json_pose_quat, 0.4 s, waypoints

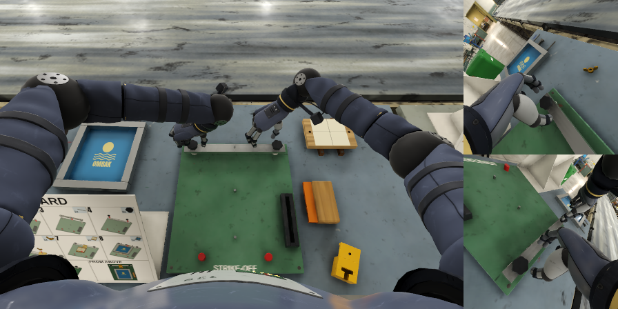R 543 -92 78, 0 0 -100, -37 93 0, 56, tips 13 13 124, 24 84 125, 6 85 125, -10 40 66, -21 39 59. L 522 143 85, -1 0 -100, -21 -98 1, 60, tips 15 -9 125, 23 -84 125, 7 -84 125, -10 -40 66, -21 -40 60. Base. Head 2 60. Camera 120 0 704, 50 2 -87, 3 -100 0
{"right": {"position": [0.543, -0.092, 0.078], "rotation": [0.001, 0.190, -0.982, -0.002], "gripper": 0.056, "thumb": [0.013, 0.013, 0.124], "index": [0.024, 0.084, 0.125], "middle": [0.006, 0.085, 0.125], "ring": [-0.010, 0.040, 0.066], "little": [-0.021, 0.039, 0.059]}, "left": {"position": [0.522, 0.143, 0.085], "rotation": [0.002, 0.994, -0.105, -0.003], "gripper": 0.060, "thumb": [0.015, -0.009, 0.125], "index": [0.023, -0.084, 0.125], "middle": [0.007, -0.084, 0.125], "ring": [-0.010, -0.040, 0.066], "little": [-0.021, -0.040, 0.060]}, "base": [0.000, 0.000, 0.000], "head": [0.033, 1.046]}

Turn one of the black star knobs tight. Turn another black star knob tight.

{"right": {"position": [0.531, -0.134, 0.087], "rotation": [-0.001, 0.191, -0.982, -0.001], "gripper": 0.060, "thumb": [0.015, 0.009, 0.124]}, "left": {"position": [0.520, 0.145, 0.087], "rotation": [0.003, 0.994, -0.105, -0.002], "thumb": [0.014, -0.009, 0.125], "middle": [0.007, -0.083, 0.125], "little": [-0.021, -0.040, 0.059]}, "head": [0.030, 1.044]}
